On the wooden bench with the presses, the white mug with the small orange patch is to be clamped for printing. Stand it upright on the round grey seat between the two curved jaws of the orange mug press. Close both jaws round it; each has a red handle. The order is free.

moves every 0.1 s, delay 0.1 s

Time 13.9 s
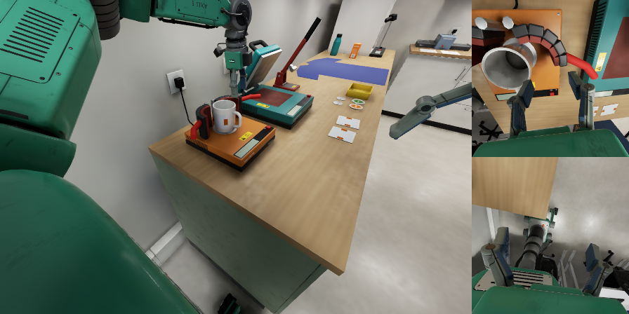C541 R565537289500600500580500440116e574459207 L505562413509599512538486592061e439500347

L539506535510485494500
L529519526508489496500
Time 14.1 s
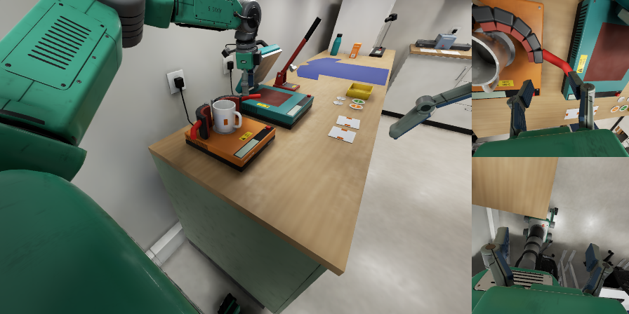C541 R565537289500600500580500440116e573459207 L513563421512597519526478594061e449504348

L518531515505494498500
L508532501503499499500
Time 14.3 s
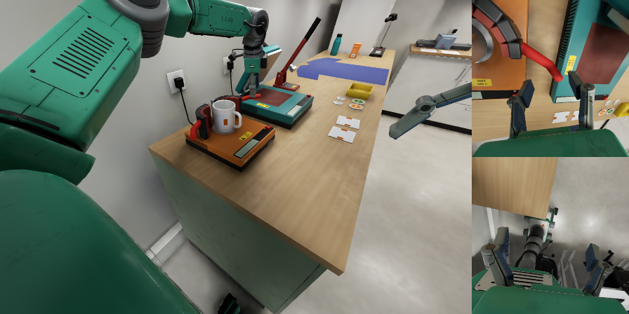C541 R565537289500600500580500440116e573459207 L517570425512597523522475594061e453509350

L503525488502503500500
L502513470502508501500e487488497
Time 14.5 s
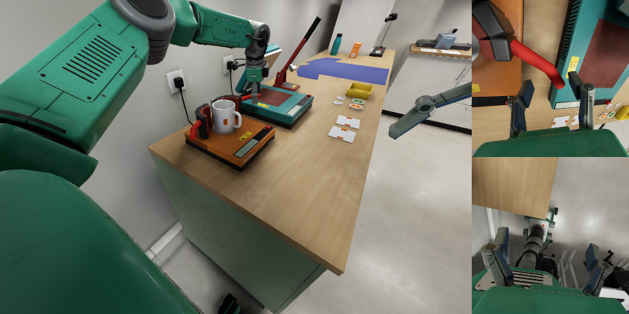C541 R565537289500600500580500440116e573459207 L518576423512596524523474594061e452510350

L502505455501511501500e483478493
L501501448501513502500e481477491
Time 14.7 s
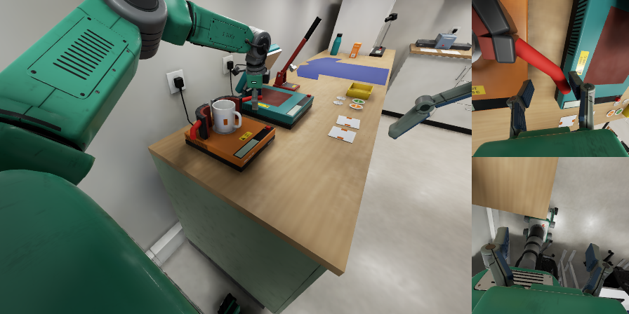C541 R565537289500600500580500440116e573459207 L519577417513596524529473592061e450507349

L499499451501513503500
L497498459501512503500
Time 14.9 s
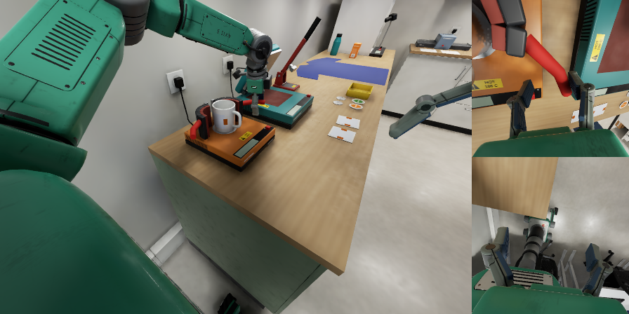C541 R565537289500600500580500440116e573459207 L519578404514596524540472587061e444499346

L495498468500510502500
L495499478500508502500
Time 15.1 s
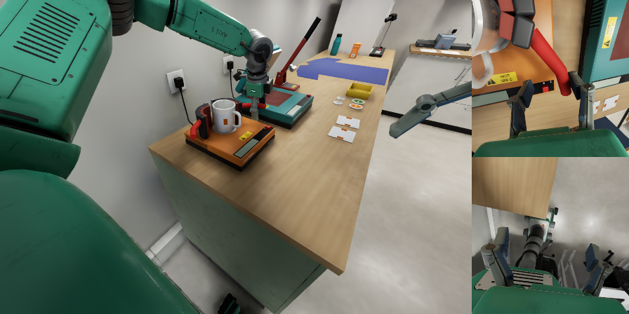C541 R565537289500600500580500440116e573459208 L518578398515596524547472584061e440496345

L496497486500507502500
L500485495500503501500
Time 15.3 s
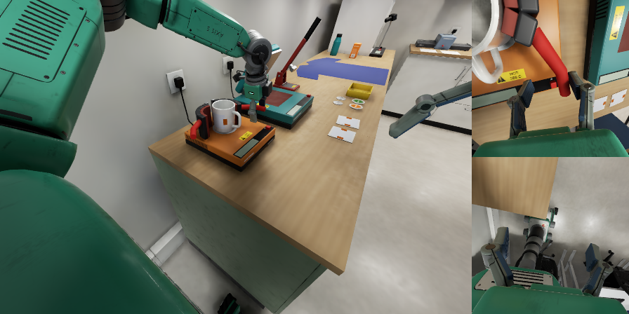C541 R565537290500600500580500440116e573459208 L517578395515596524551472582062e440496345

L501471498
L495461495500501500500
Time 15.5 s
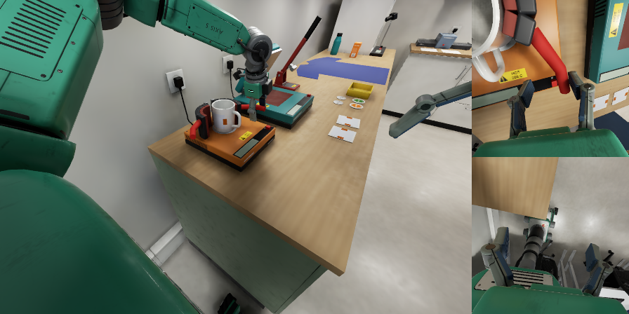C541 R565537289500600500580500440116e573459207 L517572395514596523552473581061e438494343

L487465489498503500500
L474480480496507502500
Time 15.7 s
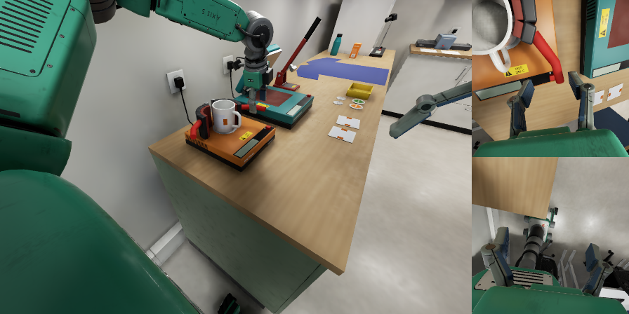C541 R565537289500600500580500440116e573459208 L515565393515596522553474580061e434492342

L463493472495510504500e464496494
L456498467495512505500e459498493
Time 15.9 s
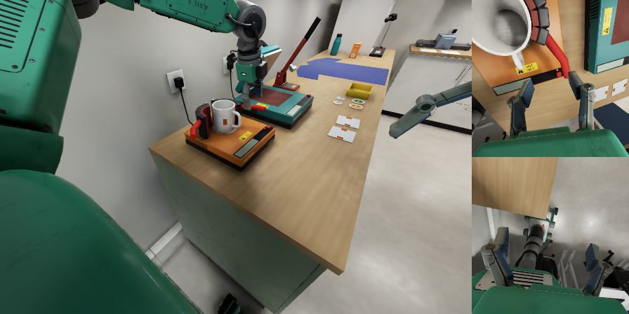C541 R565537290500600500580500440116e573459208 L507564388514597518560478577061e426490340

L455499465494513505500e457502493
L454500464494513506500
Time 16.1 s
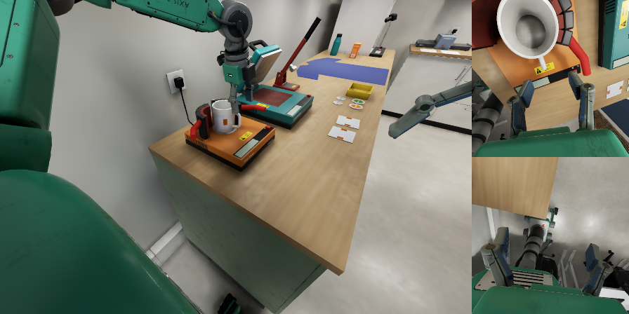C541 R565537290500600500580500440116e573459208 L500564383513598514566481573061e421490339

L455500465495513506500
L455500465495513506500
